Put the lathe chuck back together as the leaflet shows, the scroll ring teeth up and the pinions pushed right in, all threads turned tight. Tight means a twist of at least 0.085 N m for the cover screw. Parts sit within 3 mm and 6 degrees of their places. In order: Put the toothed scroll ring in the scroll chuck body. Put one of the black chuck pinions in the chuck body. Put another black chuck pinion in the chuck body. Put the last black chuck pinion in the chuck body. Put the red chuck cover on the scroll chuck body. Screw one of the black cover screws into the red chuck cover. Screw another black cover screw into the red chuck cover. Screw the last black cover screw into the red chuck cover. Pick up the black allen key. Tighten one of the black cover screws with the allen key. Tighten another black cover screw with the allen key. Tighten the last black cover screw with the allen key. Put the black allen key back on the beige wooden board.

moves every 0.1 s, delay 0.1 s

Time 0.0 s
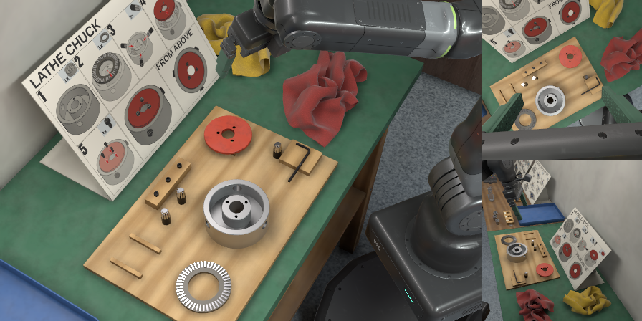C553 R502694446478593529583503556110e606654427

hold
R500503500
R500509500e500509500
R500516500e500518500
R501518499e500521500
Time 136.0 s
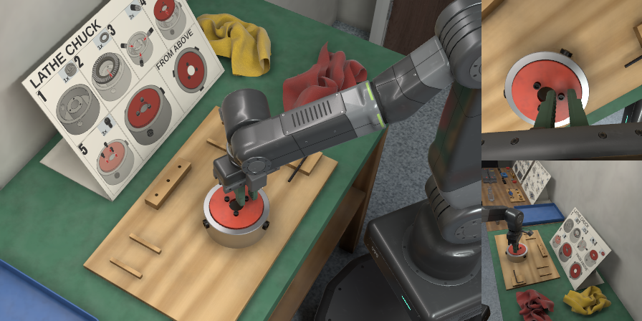C553 R500769428500600500582500558016e580664424

R500500500500441500500
R501500500500445500484
R501500500500466500500
R501499500500488500500
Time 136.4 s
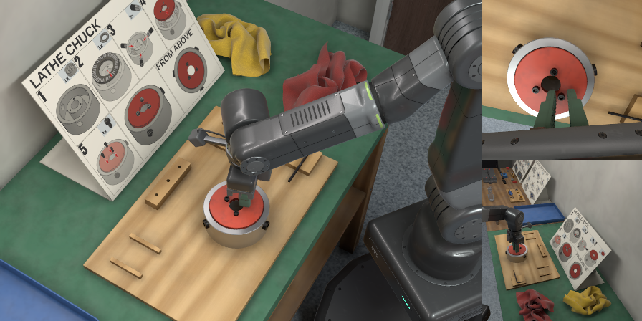C553 R500769428500600500514500599015e580664424

hold
hold
hold
R501499500500525500500
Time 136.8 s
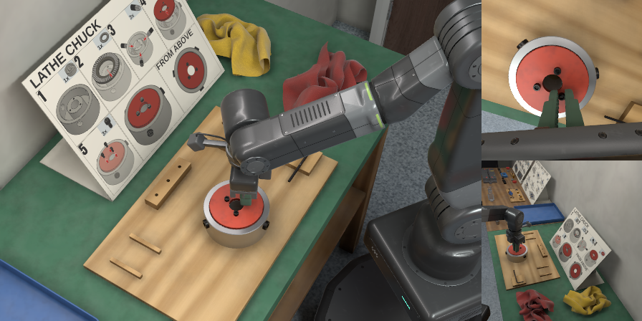C553 R500769428500600500509500600009e580664424

R501499500500549500500
R501499500500558500500
R501499500500559500500
R501499500500559500500
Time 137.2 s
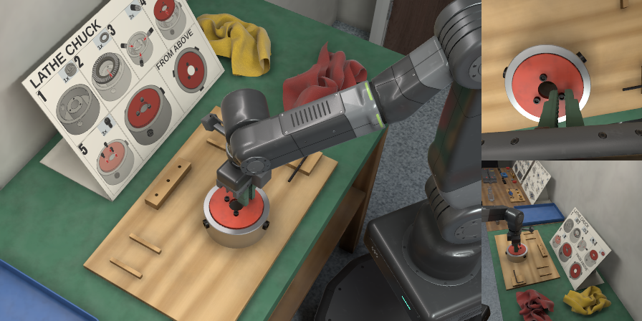C553 R500769428500600500571500571009e580664424

R501499500500559500500
R501499500500559500500
R501499500500559500500
R501499500500560500500
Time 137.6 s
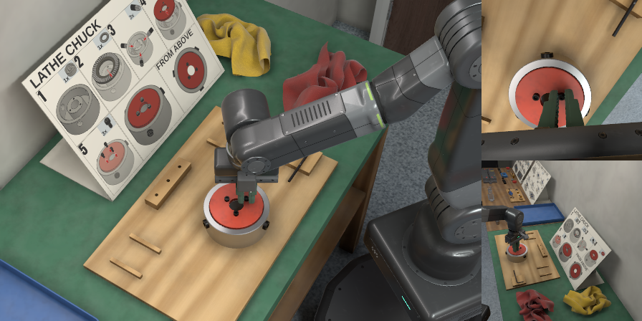C553 R500769428500600500599500490009e580664424

R501499500500560500500
R501499500500559500500
R501499500500559500500
R501499500500559500500
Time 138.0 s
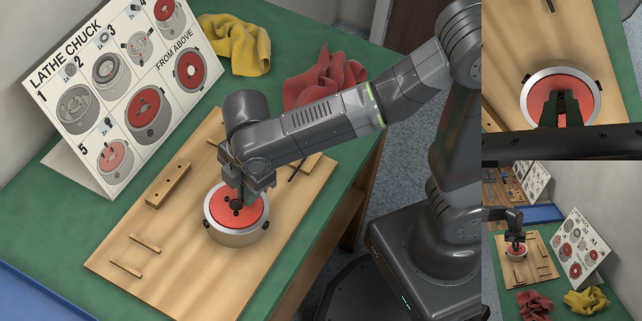C553 R499769428500600500554500416009e580664424

R501499500500559500500
R501499500499559500500
R501499500499559500500
R501499500500559500500
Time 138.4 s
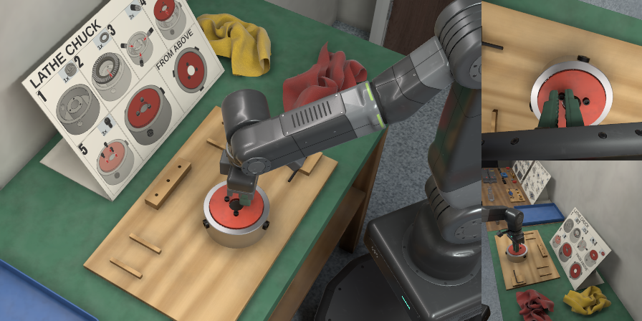C553 R499769428500600500469500405009e580664424

R501499500500560500500
R501499500500560500500
R501499500499559500500
R501499500499559500500
